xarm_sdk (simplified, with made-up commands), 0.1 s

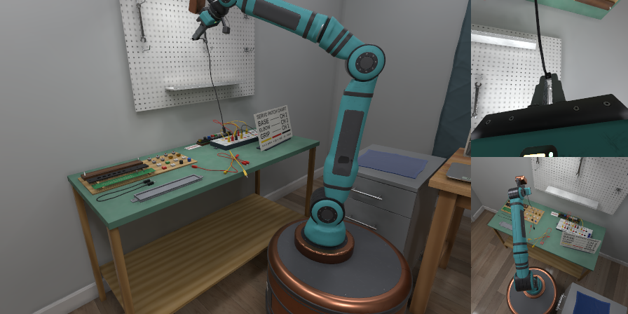R 601 239 1347, 80 15 -59, -33 92 -21, 10. Base. Camera -418 1000 1252, 68 -65 -34, -70 -72 -2
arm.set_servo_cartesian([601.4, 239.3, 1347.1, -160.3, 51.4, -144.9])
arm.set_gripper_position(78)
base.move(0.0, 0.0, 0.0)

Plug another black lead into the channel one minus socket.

arm.set_gripper_position(54)
base.move(0.1, 0.0, 0.0)
